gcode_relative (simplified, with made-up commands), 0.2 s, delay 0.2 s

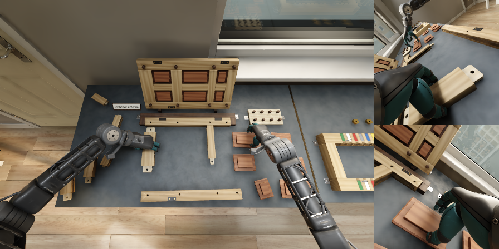R 436 -310 40, 0 0 -100, 100 -3 0, 56, tips 15 11 124, 24 82 125, 6 83 125, -10 40 66. L 389 186 19, 1 -2 -100, 1 100 -2, 50, tips 15 -14 124, 24 -78 125, 7 -78 125, -10 -43 56. Base. Head 0 69. Camera 216 0 786, 36 0 -93, 0 -100 0

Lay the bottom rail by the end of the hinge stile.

T1 G91 G1 X0.0 Y0.0 Z0.0 A0.0 B0.0 C0.0 S56.1
T2 G91 G1 X4.8 Y1.4 Z2.3 A0.0 B0.0 C0.0 S34.9
